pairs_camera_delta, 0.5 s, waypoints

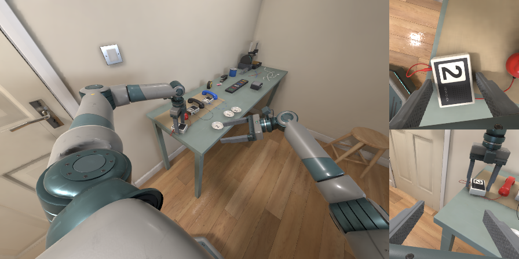R 149 12 647, -87 17 46, 24 -66 71, 110. L -95 -18 845, -1 74 67, 32 -64 70, 81. Camera 1366, 0 -74 -68

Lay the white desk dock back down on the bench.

R: position x=+0 y=+0 z=+0 rotation rx=+0.1 ry=+0.0 rz=+0.0 | L: position x=+0 y=-59 z=-55
